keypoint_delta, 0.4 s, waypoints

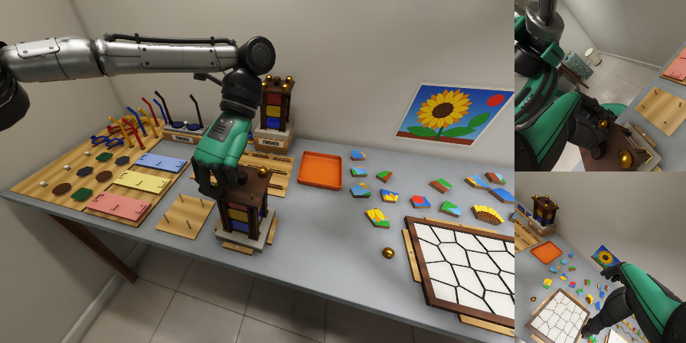R 410 44 188, 0 100 1, 16 -1 99, 96, tips 15 -12 123, 21 106 124, 4 106 125, -13 107 122, -28 104 102. L -79 284 272, 0 100 0, 54 0 84, 13, tips 14 -32 124, 25 -60 125, 6 -60 124, -10 -43 55, -22 -42 51. Base. Head 9 33. Camera 462, -2 68 73, 100 3 0

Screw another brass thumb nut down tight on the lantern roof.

R500500499 L500487500495500507505499492t500503500i500497500m500497500r500500500l501500501 B500500500
